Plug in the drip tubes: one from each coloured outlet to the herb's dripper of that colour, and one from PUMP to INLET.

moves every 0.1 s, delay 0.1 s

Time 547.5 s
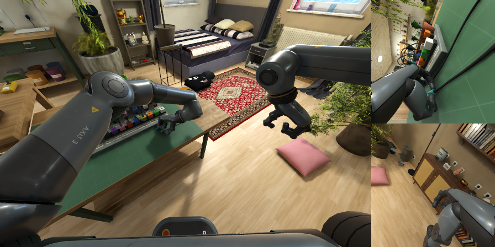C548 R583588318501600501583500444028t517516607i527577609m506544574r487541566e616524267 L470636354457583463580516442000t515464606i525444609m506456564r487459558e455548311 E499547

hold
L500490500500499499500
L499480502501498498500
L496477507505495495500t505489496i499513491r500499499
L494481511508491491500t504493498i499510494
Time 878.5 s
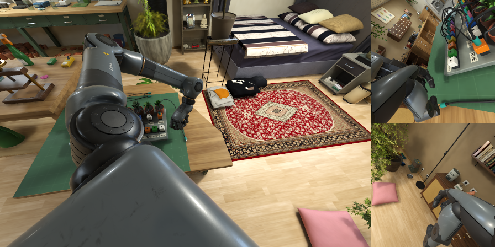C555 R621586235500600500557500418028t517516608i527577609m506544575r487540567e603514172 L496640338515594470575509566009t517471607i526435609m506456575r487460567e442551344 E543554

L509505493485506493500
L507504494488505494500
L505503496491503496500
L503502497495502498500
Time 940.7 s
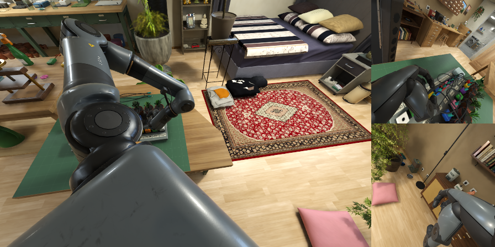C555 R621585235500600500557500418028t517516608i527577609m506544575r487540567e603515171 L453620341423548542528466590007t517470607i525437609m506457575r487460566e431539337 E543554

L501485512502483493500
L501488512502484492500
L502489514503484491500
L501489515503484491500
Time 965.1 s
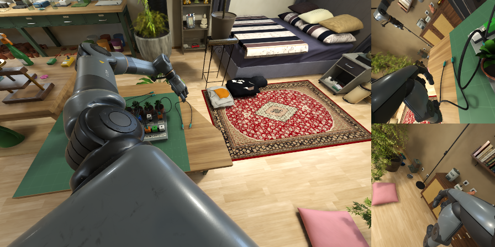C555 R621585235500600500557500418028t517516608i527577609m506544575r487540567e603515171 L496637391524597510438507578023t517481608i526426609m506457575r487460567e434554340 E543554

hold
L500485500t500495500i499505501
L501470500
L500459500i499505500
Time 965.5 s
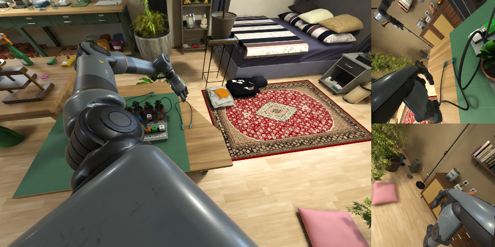C555 R621585235500600500557500418028t517516608i527577609m506544575r487540567e603515171 L496633391524597510438507578020t517479608i526429609m506457575r487460567e432551339 E543554

L500456499i499506500
L500457499t500499500
L501463500t500498500i500503500
L500478501t500497500
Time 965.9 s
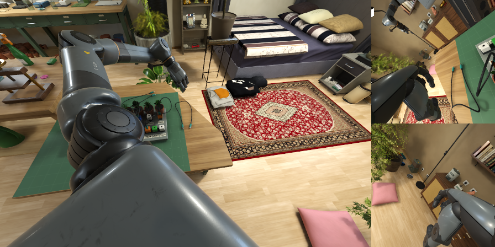C555 R621585235500600500557500418028t517516608i527577609m506544575r487540567e603515171 L496615391524597511438507578013t517476608i526435609m506457575r487460567e429544337 E543554

L500493500t500500499i500501499
Lt501497499i500504498m500500498r500499499
Lt500500499i500500499m500499500r500499500
Lt500496499i500503499m500500499r500500499
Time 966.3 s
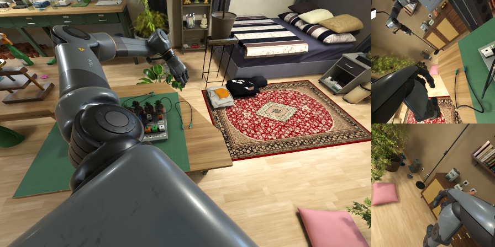C555 R621585235500600500557500418028t517516608i527577609m506544575r487540567e603515171 L496611391524597510438507578009t518473607i525438608m506457574r487460566e429543337 E543554

Lt500499501i500498501m500500501r500500501
L500501499501501500500i500498501
L501506496501506500500
L504513490502513500500e508500505
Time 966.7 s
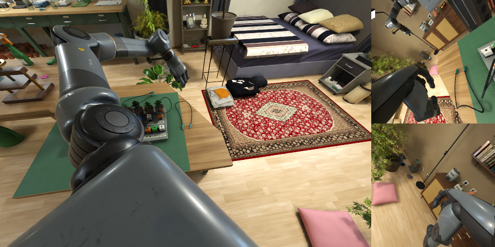C555 R621585235500600500557500418028t517516608i527577609m506544575r487540567e603515171 L496612390524596510441507580009t517472608i526436609m506456575r487460567e429544337 E543554

L506521483503522500500
L508527476503531500500
L508533470503539499500
L507534467501545498500e524510512
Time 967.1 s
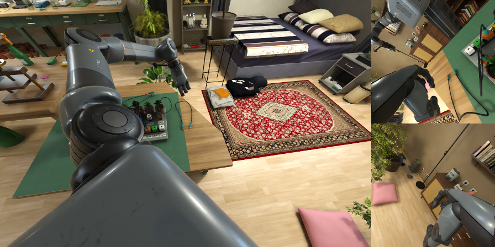C555 R621585235500600500557500418028t517516608i527577609m506544575r487540567e603515171 L499623380529596503481503598009t518472608i526436609m506456575r487459567e435547341 E543554

L506532465499549497500e526510512
Re500499499 L504528465496550495500e528509511
L500525465492549495500e528509510
L498519469490547495500e528508509
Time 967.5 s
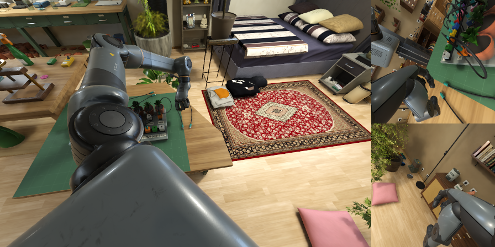C555 R621585235500600500557500418028t517516608i527577609m506544575r487540567e603515171 L500636364528593475553507584009t518472608i526436609m506456575r487459567e447551345 E543554

L496515474488543496500e528508507
L495510479488536498500e525505505
L495506485490527499500e519502503
L496503490492520499500
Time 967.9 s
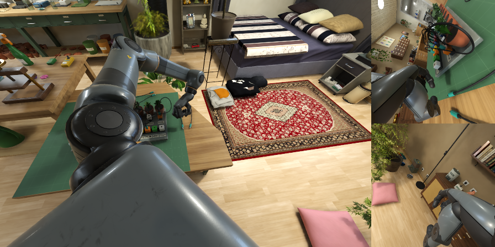C555 R621585235500600500557500418028t517516608i527577609m506544575r487540567e603514171 L497640353511585448589514543009t518472608i526436609m506456575r487459567e457553347 E543554

L498501495495511500500
L499500498498504500500
hold
hold
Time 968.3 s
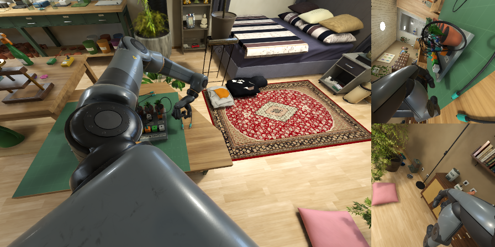C555 R621585235500600500557500418028t517516608i527577609m506544575r487540567e603514171 L496640352506582444593515532009t518472608i526436609m506456575r487459567e459554348 E543554

hold
L500510498500499500500
L499520497500498500500
L499527498
L500529500
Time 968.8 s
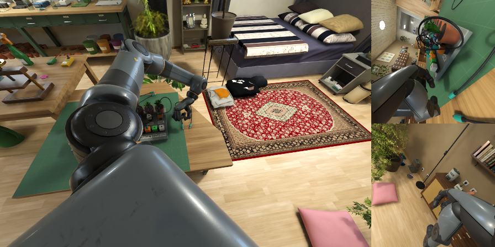C555 R621585235500600500557500418028t517516608i527577609m506544575r487540567e603515171 L496646351507582444593516534009t518472608i526436609m506456575r487459567e461558348 E543554

L500526500
L500520500
L500514500
L499510500
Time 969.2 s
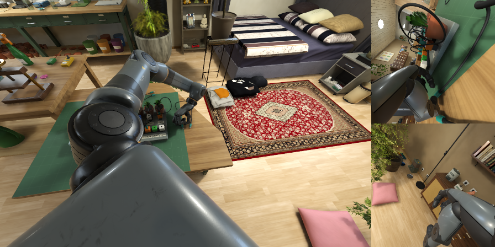C555 R621585235500600500557500418028t517516608i527577609m506544575r487540567e603515171 L496656351507582443593516534009t518472608i526436609m506456575r487459567e464564347 E543554

L500505500501500500500
hold
hold
Lt500501500
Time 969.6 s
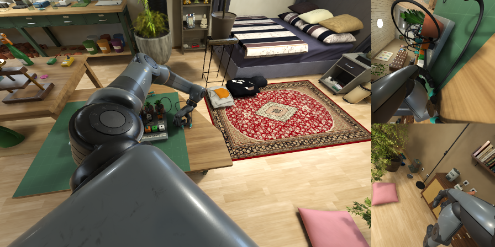C555 R621585235500600500557500418028t517516608i527577609m506544575r487540567e603515171 L496658352507583444593515534009t517471607i526435609m506456575r487459567e464565347 E543554

Lt501498500i500502500
L500501499t500496500i499505500
hold
L500500499i499504500
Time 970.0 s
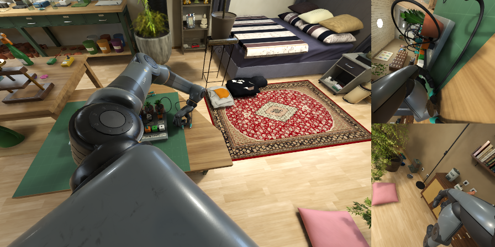C555 R621585235500600500557500418028t517516608i527577609m506544575r487540567e603515171 L496658351507583444593515534005t517469607i525438608m506456575r487459567e464565347 E543554

Li499504500
Lt500498500i499504500
Lt500498500i499504500
Lt500501500i500500501
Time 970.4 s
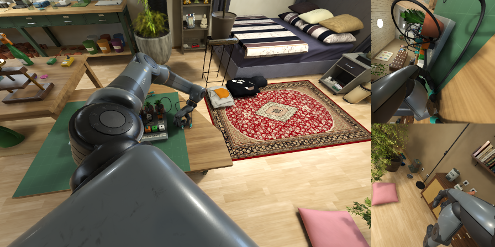C555 R621585235500600500557500418028t517516608i527577609m506544575r487540567e603514171 L496658351507583444593516534001t517467608i525442608m506456575r487459567e464564347 E543554

Lt502494497i500505497m500500498r500500498
Lt502488494i499510494m500500497r500500497
Lt503485492i499513491m500500497r500500497
Lt502490495i499510494m500500497r500500497
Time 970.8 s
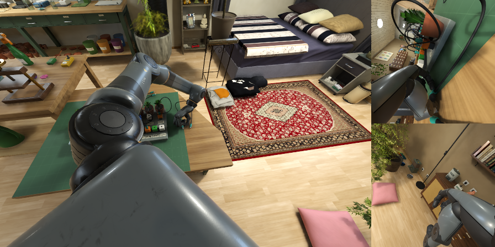C555 R621585235500600500557500418028t517516608i527577609m506544575r487540567e603515171 L496658351507583444593516534000t517466607i525443608m506456573r487459565e464564347 E543554

Lt503488495i499512494m500500497r500500497
Lt502493497i499508496m500500497r500500497
Lm500500497r500500497
Lt502491496i499510494m500500497r500500497
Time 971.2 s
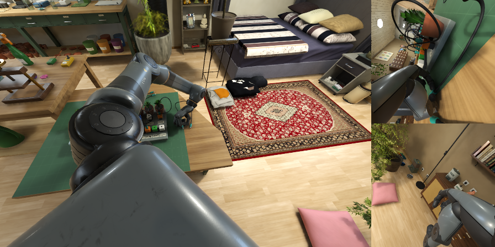C555 R621585235500600500557500418028t517516608i527577609m506544575r487540567e603514171 L496658351507583444593516534000t516465607i525443609m506456569r487459561e464564347 E543554

Lt503489495i499511493m500500497
L500500499t503487494i499513492m500500497r500499498
L499498498t504485493i499515490r500499498
L497496496t503487494i499513492m500499498
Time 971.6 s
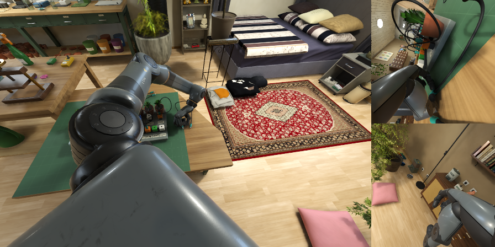C555 R621585235500600500557500418028t517516608i527577609m506544575r487540567e603515171 L496658351507583444593515534000t516465607i525443609m506456565r487459558e464564347 E543554

L494497491t503492497i499509495m500499498r500499498
L493499488t503494498i500507496
L494501489r500499499
L496503492r500499500
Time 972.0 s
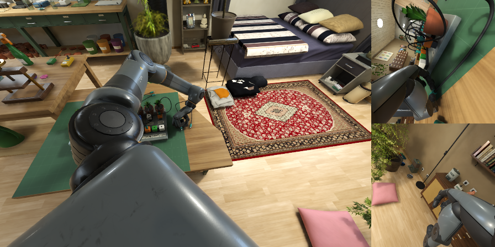C555 R621585235500600500557500418028t517516608i527577609m506544575r487540567e603515171 L494657347507583444593515534000t517466607i525443609m506455563r486458556e460562347 E543554

L498502496
L499501499
hold
hold
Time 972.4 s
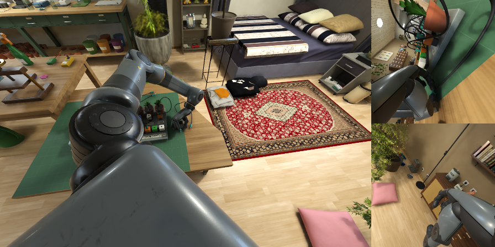C555 R621585235500600500557500418028t517516608i527577609m506544575r487540567e603514171 L493658345507583444593515534000t517466607i525443609m506455563r486457556e459562347 E543554

hold
Lt501494498
Lt501497499i500503498
Lt500501500i500499500
hold
Lt500502500i500498500
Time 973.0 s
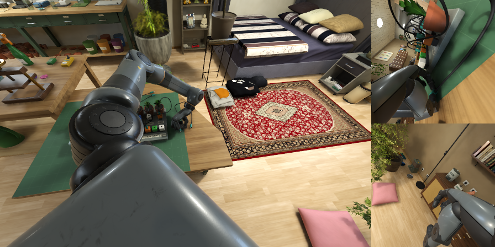C555 R621585235500600500557500418028t517516608i527577609m506544575r487540567e603514171 L493658345507583444593516534001t517466607i525442609m506455563r486457556e460562347 E543554

Lt500503500i500498500
Li500497500
Li500497500m500501503r500501503
Lm500501507r500502506
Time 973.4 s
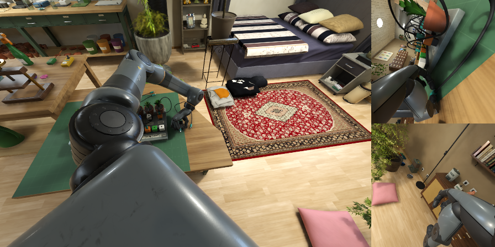C555 R621585235500600500557500418028t517516608i527577609m506544575r487540567e603515171 L493658345507583444593516534005t517469607i525440609m506455563r486457556e460562347 E543554

Lt501500500m500502507r500503506
Lm500500506r500502506
Lm500499505r500501505
L500501501m500499504
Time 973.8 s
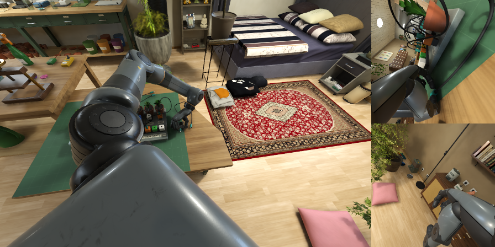C555 R621585235500600500557500418028t517516608i527577609m506544575r487540567e603515171 L493658345507583444593515534006t517469607i525438609m506457571r487460564e460562347 E543554

L500502501
hold
hold
Lt500499500i500501500
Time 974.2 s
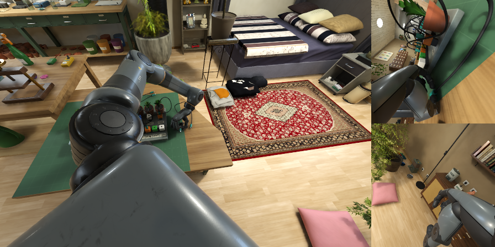C555 R621585235500600500557500418028t517516608i527577609m506544575r487540567e603515171 L493658346507583444593516534006t517469607i525438609m506456574r487460566e460563347 E543554

Lt500495500i500505500
hold
Li500505500
Lt500501500i500501500
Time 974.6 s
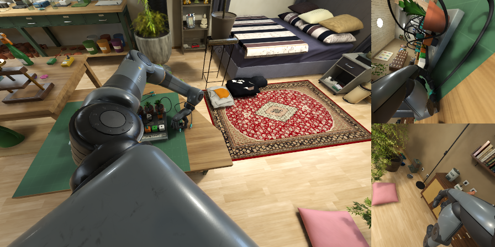C555 R621585235500600500557500418028t517516608i527577609m506544575r487540567e603515171 L493658346507583444593516534001t517466608i525441609m506456574r487460566e460562347 E543554

Lt501495497i500506497m500500498r500499499
Lt502488494i499511493m500500497r500500497
Lt502485492i499514491m500500497
Lm500500497r500500497
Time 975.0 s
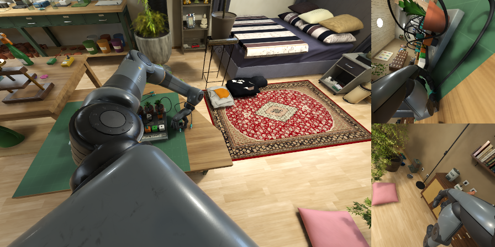C555 R621585235500600500557500418028t517516608i527577609m506544575r487540567e603515171 L493658346507583444593516534000t517465606i525442608m506456572r487460564e460562347 E543554

Lt504486493i499515491m500500497r500500497
Lm500500497r500500497
Lm500500497r500500497
Lm500500497r500500497
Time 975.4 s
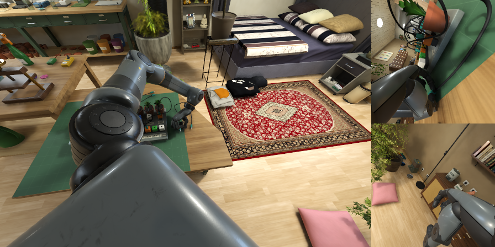C555 R621585235500600500557500418028t517516608i527577609m506544575r487540567e603515171 L493658346507583444593516534000t516464606i525442609m506456568r487460561e460562347 E543554

L500501500
L500494500501499500500m500500497r500499498
L499483499502499500500
L495479498507498501500t504489495i499513492m500499498r500499499
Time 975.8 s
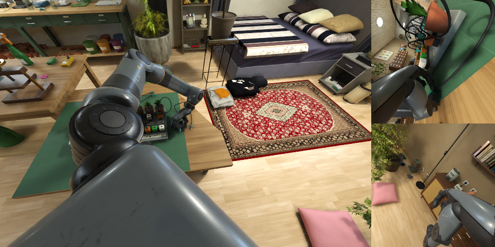C555 R621585235500600500557500418028t517516608i527577609m506544575r487540567e603514171 L493655345507584445592515535000t516464606i525443609m506456565r487459557e458560347 E543554

L492482497513495502500t503493498i499509495m500499498r500499499e481475499
L490486496516494503500t503495499i499507496r500499499e479473497
L489487496517494504500r500499499
L489487496517494504500t503495498
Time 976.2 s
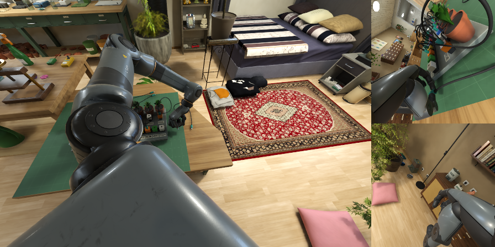C555 R621585235500600500557500418028t517516608i527577609m506544575r487540567e603514171 L489649345507594467589509545000t516464607i525443609m506455563r486458556e449549346 E543554

L489487496516494504500
L489488496516494505500
L490488496516494506500
L490488497517494506500
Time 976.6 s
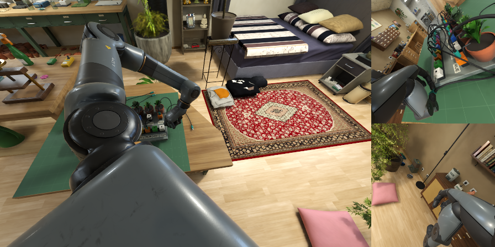C555 R621585235500600500557500418028t517516608i527577609m506544575r487540567e603515171 L484644344502600492584503555000t517465607i525443609m506455563r486457556e441543343 E543554

L489490497516494506500
L490492496516494506500
L490494496516494507500
L489496496516494508500
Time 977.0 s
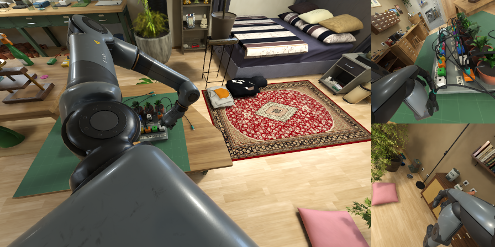C555 R621585235500600500557500418028t517516608i527577609m506544575r487540567e603515171 L479640344493598517579495561000t517465607i525443609m506455563r486457556e438540341 E543554

L489497497516494508500
L490497497515493508500
L490497496515493508500
L490498496515494509500
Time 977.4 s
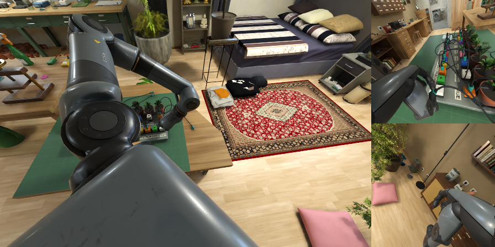C555 R621585235500600500557500418028t517516608i527577609m506544575r487540567e603515171 L474638343481591536574490566000t517465607i525443609m506455563r486457556e439539341 E543554

L490499497515494509500i499508495m500500501
L489499496515494509500
L489499496515494510500e514505506
L489499497514494510500e517506506
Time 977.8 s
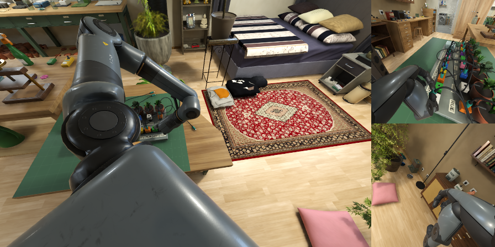C555 R621585235500600500557500418028t517516608i527577609m506544575r487540567e603515171 L468637342463575555570483570000t517465607i525443609m506455563r486457556e444542344 E543554

L490499497514494510500e517508506
L490499497514494511500e517511506
L489500497514494511500e516512505
L490500497512494510500e513511504
